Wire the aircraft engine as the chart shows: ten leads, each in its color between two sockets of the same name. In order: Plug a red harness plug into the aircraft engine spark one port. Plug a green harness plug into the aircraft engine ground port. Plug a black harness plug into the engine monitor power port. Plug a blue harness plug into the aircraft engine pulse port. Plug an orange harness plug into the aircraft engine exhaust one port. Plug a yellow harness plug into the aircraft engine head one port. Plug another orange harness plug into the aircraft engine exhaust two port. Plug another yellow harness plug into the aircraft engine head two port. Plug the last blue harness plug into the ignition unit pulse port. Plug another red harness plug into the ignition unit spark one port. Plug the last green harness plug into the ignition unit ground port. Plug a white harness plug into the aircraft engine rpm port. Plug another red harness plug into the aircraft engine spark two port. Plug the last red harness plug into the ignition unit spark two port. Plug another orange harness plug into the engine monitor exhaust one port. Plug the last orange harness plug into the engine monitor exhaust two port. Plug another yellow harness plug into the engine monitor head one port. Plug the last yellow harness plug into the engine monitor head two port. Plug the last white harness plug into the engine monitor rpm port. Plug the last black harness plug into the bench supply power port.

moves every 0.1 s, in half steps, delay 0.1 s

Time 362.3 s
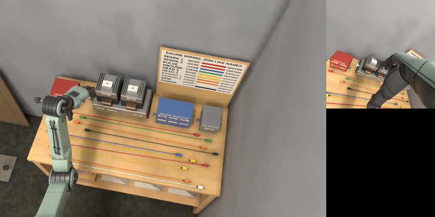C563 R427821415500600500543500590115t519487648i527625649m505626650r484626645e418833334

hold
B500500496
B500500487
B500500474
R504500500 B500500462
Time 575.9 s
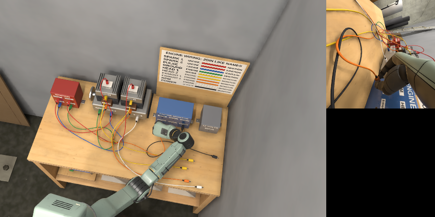C563 R524921432503579562402491515001t521542647i522569649m508554574r486553566e494878334

R501500503502498501500
R502500505504494500500
R502500510504494500500t502513496
R502500516503496499500
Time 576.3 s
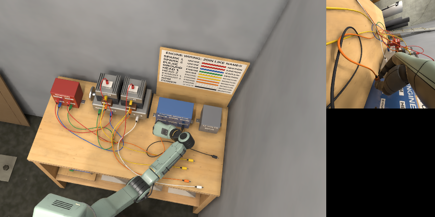C563 R524921433501577563401491512001t521542647i522569649m508555575r486552567e495876335

R501500518
R502500516
R502500510t501513496
R502498505500500500500
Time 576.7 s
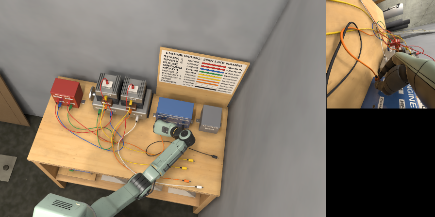C563 R524921436500577564401491511001t521542647i522569649m508555575r486552567e497874338

Rt501516495i502485495
Rt502520493i503482493
Rt502523492i504478491
Rt503526490i505475489
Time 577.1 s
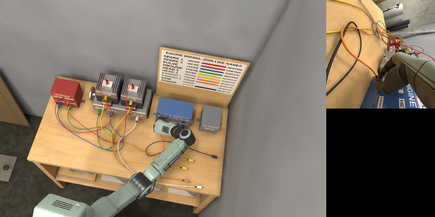C563 R524921436500577564401491511000t521543647i522570649m508555575r486552567e497873338

R502500505503500499500t503530487i506470486
R500502509505502498500
R502502512507502499500t503531486i506469485
R502502516
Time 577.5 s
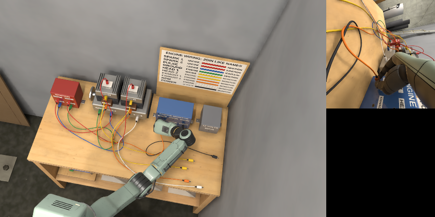C563 R524921437501576565401492511000t521543647i522569649m508555575r486552567e496874338

R503502519
R504502521
R504502517
R503502514
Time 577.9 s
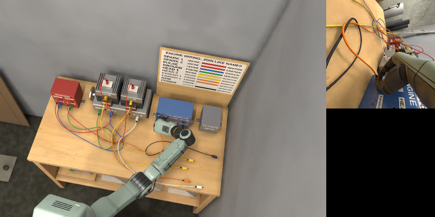C563 R525921438500575566401491511000t522544647i522570649m508555575r486552567e497872339

R502502510
R499502502
R499502497
hold
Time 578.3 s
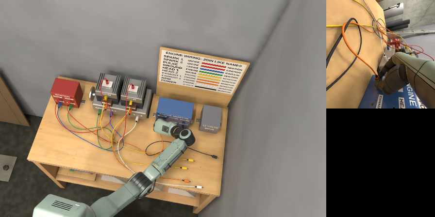C563 R525921438501575566401492511000t521544647i522570649m508555575r486552567e496874338

hold
hold
Rt501516494i502484494
Rt501500500i500499500
Rt500499500i500501500
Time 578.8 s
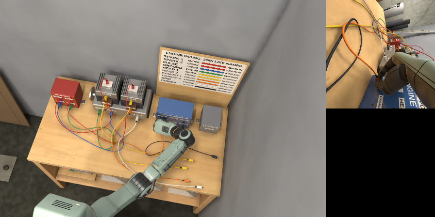C563 R524921438501575566401492511001t520543647i521571649m508555575r486552567e496874338

hold
Rt500500499
Ri500501500
Rt500499500
hold
R500492491
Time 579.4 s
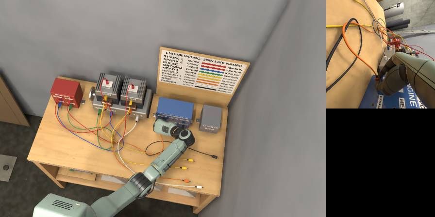C563 R525921438501575567401492511004t520540647i522573649m508555575r486552567e496874338

R499480473
R499466456500502500500
R503452447500508500500t500498500m500500502r500499502
R506444446499512502500t500497501i500501500m500500505r500499506
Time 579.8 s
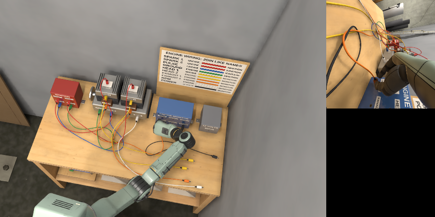C563 R525915431503575566401492513005t520540647i522573649m508555575r486552567e494880331

R514438452497522501500t499497501i499502500m500499506r500499506
R525432458497534501500m500498509r500499507
R533428460497544501500i499501501m500499505r500499506
R538426453497550501500i500501501m500501504r500498505
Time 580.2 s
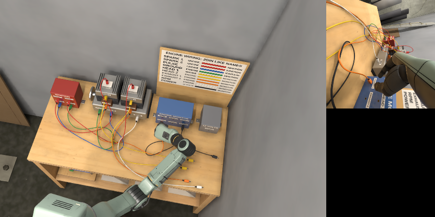C563 R530901420516576563406492533008t520537648i521575650m508553584r487550575e490887323

R541430446497556501500m500500503r500499503
R541444439497558501500m500500503
R542460433497558501500
R542486424498560499500m500500502
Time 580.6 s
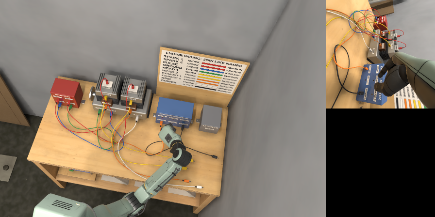C563 R540887407540577549429493570009t520537648i521576651m508553588r487549579e486891316

R540510417498560499500
R537534409496558500500
R536552407496556500500
R533564408496552498500
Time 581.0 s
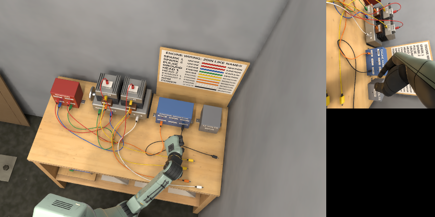C563 R549891387556579525466494594009t520537648i521576651m508553589r487549579e475899305

R531570409496550498500
R527574412496546498500
R527578418496542498500
R522580433496534498500
